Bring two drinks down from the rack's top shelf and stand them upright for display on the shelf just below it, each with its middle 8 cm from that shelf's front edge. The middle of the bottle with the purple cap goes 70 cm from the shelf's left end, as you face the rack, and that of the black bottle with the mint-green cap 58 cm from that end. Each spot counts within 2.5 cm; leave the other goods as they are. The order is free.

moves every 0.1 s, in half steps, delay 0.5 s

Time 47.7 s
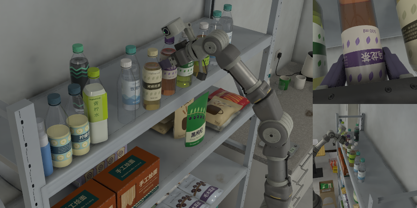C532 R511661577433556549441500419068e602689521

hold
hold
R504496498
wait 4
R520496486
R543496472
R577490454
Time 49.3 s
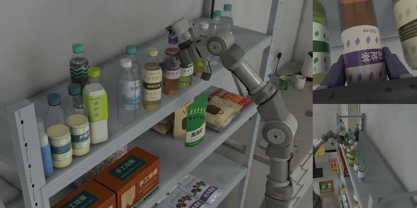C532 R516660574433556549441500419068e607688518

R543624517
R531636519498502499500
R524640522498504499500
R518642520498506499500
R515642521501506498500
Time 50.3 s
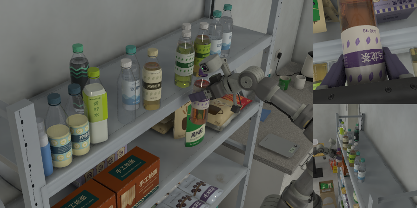C532 R542692573431555548442499418068e643694497

R491638534500510500500
R482636541500512500500
R474628547500512500500
R460610558500512500500
R446588565
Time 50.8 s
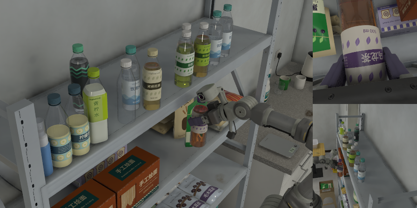C532 R544722578434554552438500422068e647696493

R437558569500506500500
R431532571
R433512567
R438504560
R449504549
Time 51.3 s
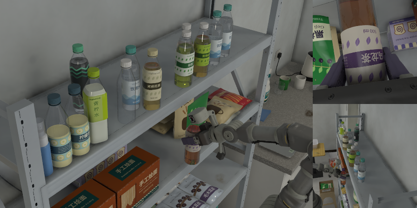C532 R540750587439554557432500427068e634691499

R463508534
R480512518
R490514508
R496510502
hold
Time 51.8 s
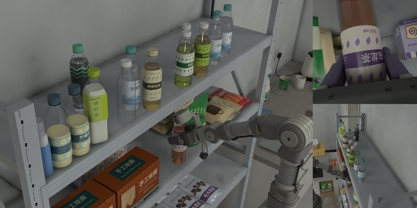C532 R527758602440554559430500429068e615688514

hold
hold
R500498500500500500500
hold
hold
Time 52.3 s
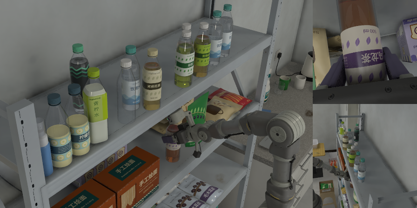C532 R522761606440554559430500429068e609688519

hold
R500500500500500500516
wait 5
R506500494
R520500479498500499500
R537500462
R555498444
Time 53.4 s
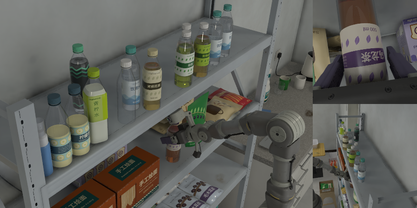C532 R522761606440554559430500429084e609688519

R565492432
R564484422499496497500
R555468414499492497500
R537446405498488496500
R517424403496484495500
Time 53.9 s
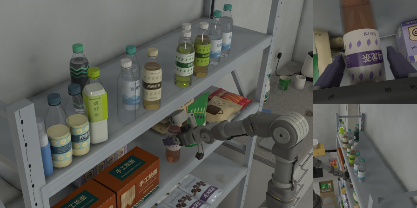C532 R525762603440554559430500429084e612688517

R498410400494480494500e581526444
R484400404494476494495e566524461
R476396406496476495500e552520476
R469392409496476495491e540514489
R465392411498476496500e526508499
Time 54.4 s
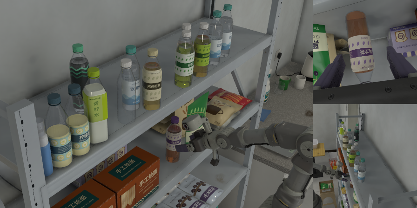C532 R536756586438555556433500426084e628690502

R460390415498476496487
R459390417498476496500
R458388418498476496496
R457388420497476498500
R456388419497474498496
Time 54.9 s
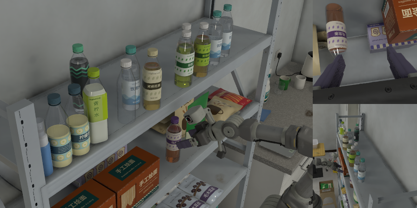C532 R533735566433559545445500416075e642694493

R457388420498474499500
R456388422499474497500
R454386425499476497500
R451388430499476497500
R446390439498476499500
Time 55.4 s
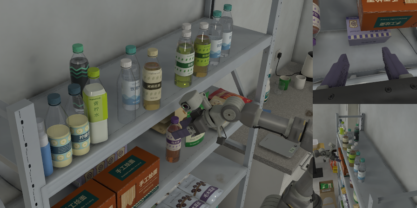C532 R525712549428561532459500409063e642694495

R449400450498476499500
R454420465498480499500
R466444479
R478470489499492502500
R490486497
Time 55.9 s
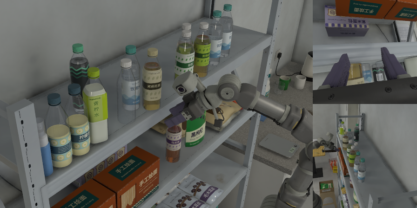C532 R515689534425564519476501403063e633690502

hold
hold
hold
hold
hold
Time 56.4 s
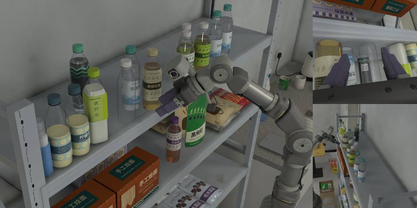C532 R507676528424565510486500401063e619688509

R500498500
R500490500e500490500
R500476500e500476500
R500460500e500460500
R501446498e497450501
R500434500e491446504
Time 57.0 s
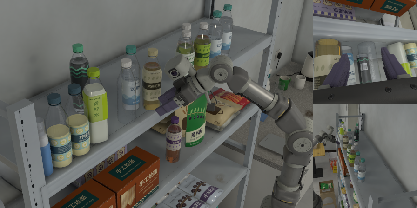C532 R507676528424564510487500401063e619688509

R500436500e493446503
R500440500e495446501
R500446500e500446500
R500446500e500446500
R500446500e500446500
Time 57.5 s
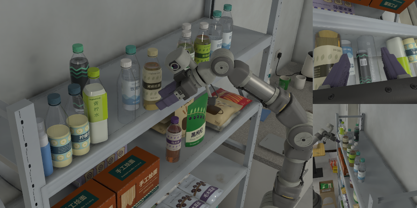C532 R507669528424564510487500401063e619683509

R500446500e500446500
R500446500e500446500
R500446500e500446500
R502446501e500446500
R502446501e500446500
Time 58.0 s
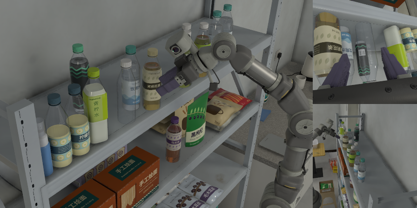C532 R507656528424564510487500401063e618672510

R500448500e501446498
R501452498e504446498
R501462498e509448496
R501476498e509464496
hold
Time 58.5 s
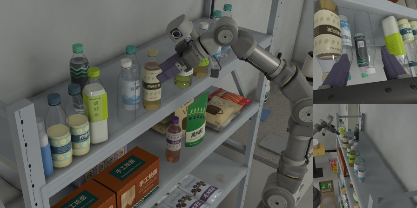C532 R507645528424564510487500401063e618660510

hold
hold
R482502503
R462506505
R436510508
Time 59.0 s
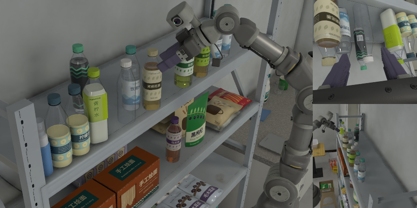C532 R507637528424564510487500401063e619650509

R419512509
R414512511
R417510510
R427506509
R435504507
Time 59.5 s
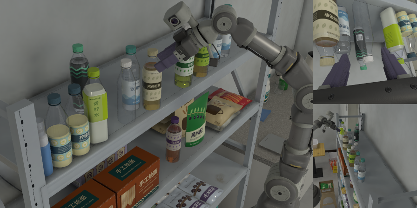C532 R504638528424564510487500401063e617649510

R443502505
R452500506
R468498502
hold
hold
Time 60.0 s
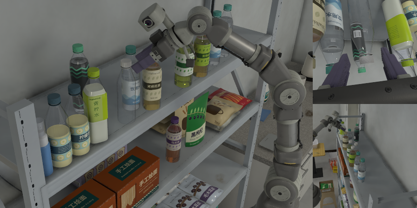C532 R487640530424565510487500401063e602650516

R503498499502500501460
R503500499502500501460
R500500500500500500460
hold
R502498501500500500460
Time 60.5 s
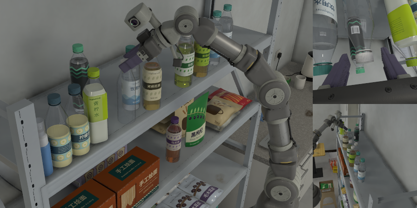C532 R479640531424564510487500401063e592652519

R502500501500500500465
R502498501
R500492500
R500484500
R500478500
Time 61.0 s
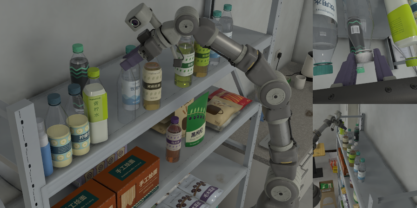C532 R480640531424564510487500401032e592652519

R500476500
hold
hold
hold
hold
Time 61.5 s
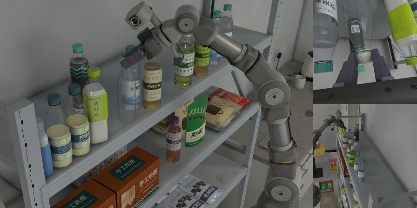C532 R480639531424564510487500401032e591653519

R521498496
R544496494
R577492493500502500500
R605488496500504500500
R621482506500510500500
R626480520500516500500
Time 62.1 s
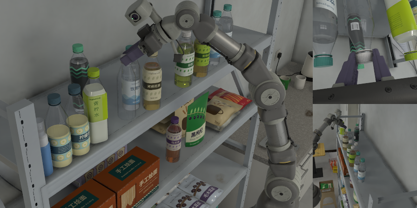C532 R480636531424564510487500401032e588654520

R623482540499524497500
R616488559499528497500
R604494582499530497500
R589500601501532498500
R566506618501532498500
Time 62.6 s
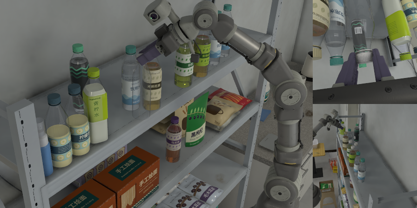C532 R495635531423563512485500401032e605650515

R542512627501532498500
R511516624501528498500
R483518612501522498500
R458518592
R444518569500508500500
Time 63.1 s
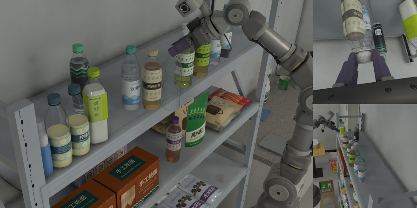C532 R518632543427563525467499406032e622650508

R447518545
R460518527
R478518513502500501500
R493518503
R500512500
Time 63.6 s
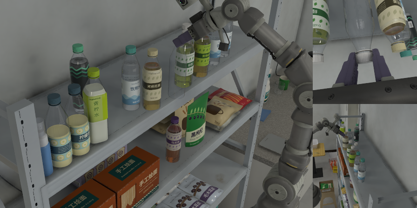C532 R521635566433564537451500413032e618649511

hold
hold
hold
R500502500
R500502500500500500531
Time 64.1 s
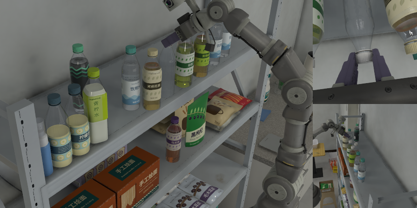C532 R513639573434564539450500414032e612649515

hold
hold
hold
hold
hold
R504498498
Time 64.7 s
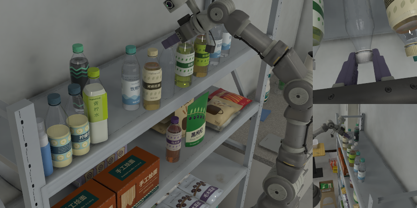C532 R513640573433564539450500414032e613649514

R521498489
R540496477
R554494461
R557492445
R533494431498502499500
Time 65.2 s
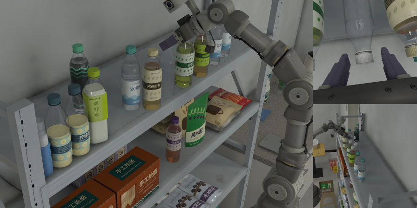C532 R513640573433564539450500414063e613649514

R498498419499504497503
R461506403500506500500
R437514392502506501509
R425524384503504507500
R425532382505502508516
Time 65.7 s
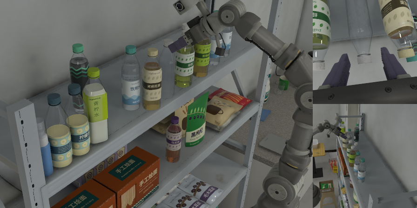C532 R522639566433563539450500414063e620649509

R425542384506500513500
R428552388508498517508
R429562394513496522500
R434568401516494524500
R439564423515492525500
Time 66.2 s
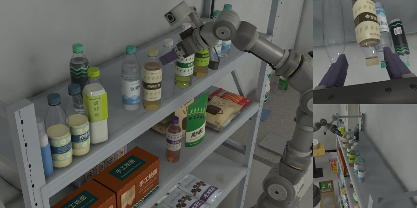C532 R512642546434562542446500416079e621650506

R439556451513492522500
R432538489508494517500
R419524521
R406510543
R398504555
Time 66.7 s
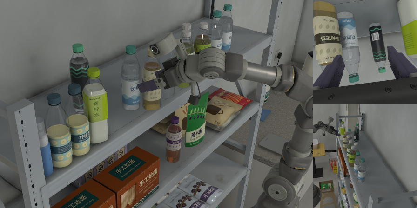C532 R497654524427550546447500415087e620650504

R398500560
R402500557
R416500550
R434500539
R459500524
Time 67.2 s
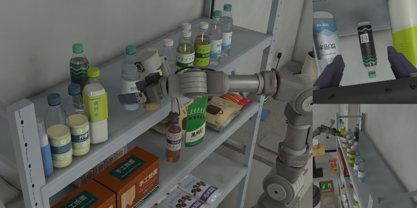C532 R481660524421541546449500414087e612649508

hold
hold
hold
hold
hold
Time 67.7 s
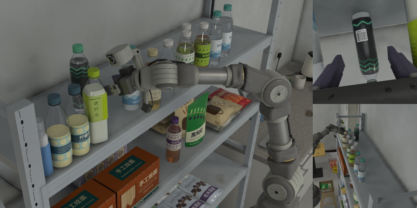C532 R463660534421541546449500414087e592653521

hold
R484500511
R464500520
R441502535502500501500
R427504542
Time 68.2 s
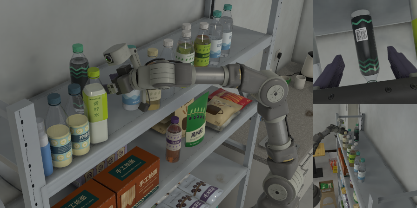C532 R462660535421540546450500414087e590653522

R427504542501500503500
R434500539
R440498534
R445498532
R450500528
